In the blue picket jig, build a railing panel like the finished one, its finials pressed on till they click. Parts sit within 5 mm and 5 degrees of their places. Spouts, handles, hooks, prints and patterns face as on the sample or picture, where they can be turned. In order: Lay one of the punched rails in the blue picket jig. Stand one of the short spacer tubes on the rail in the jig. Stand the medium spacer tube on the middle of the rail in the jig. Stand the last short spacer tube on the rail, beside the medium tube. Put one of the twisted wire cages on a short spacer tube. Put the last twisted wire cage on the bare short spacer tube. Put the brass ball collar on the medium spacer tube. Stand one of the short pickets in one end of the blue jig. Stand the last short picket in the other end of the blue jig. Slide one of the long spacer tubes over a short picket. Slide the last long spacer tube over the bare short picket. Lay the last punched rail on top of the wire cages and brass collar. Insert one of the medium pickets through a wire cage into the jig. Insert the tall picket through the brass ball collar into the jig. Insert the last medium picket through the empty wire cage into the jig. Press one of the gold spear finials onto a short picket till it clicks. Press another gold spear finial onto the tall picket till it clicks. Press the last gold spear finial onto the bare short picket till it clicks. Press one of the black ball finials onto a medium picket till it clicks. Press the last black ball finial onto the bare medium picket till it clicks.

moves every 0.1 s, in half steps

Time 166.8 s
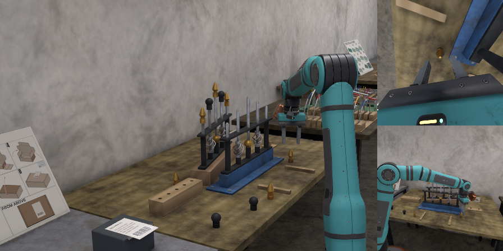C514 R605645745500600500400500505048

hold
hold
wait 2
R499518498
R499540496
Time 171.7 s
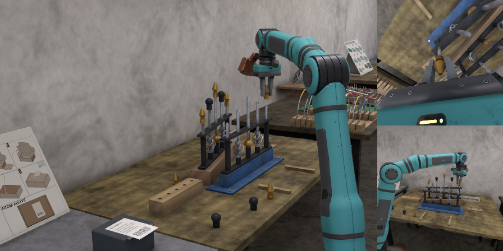C514 R579592747498600501411499454024

R501514497503500501500
R501532497505500502500
R501542497
R500540496
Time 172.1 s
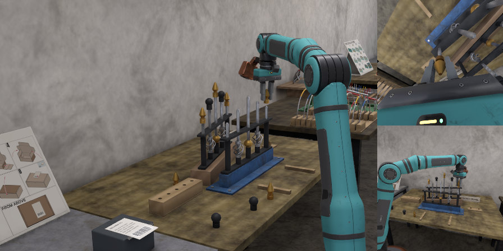C514 R579598747497600503411499454024

R500536496
R499534498
R499530498
R499528498
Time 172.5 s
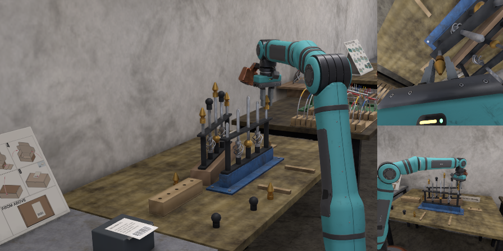C514 R579603747497600503411499454024

R500524496
R499532498
R500534500500500500500
R498534501
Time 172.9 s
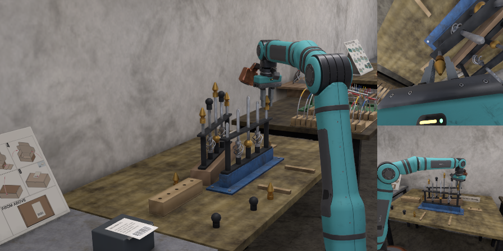C514 R579604747497600504411499454025

hold
R500530500
R500516500
R500502500
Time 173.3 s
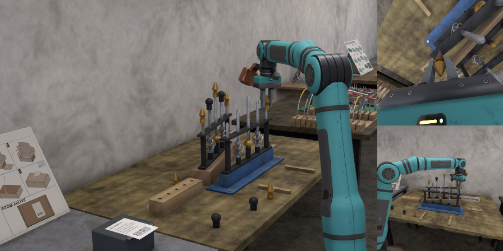C514 R579604747497600504411499454024

R500494500
R501486497
R502484495
hold
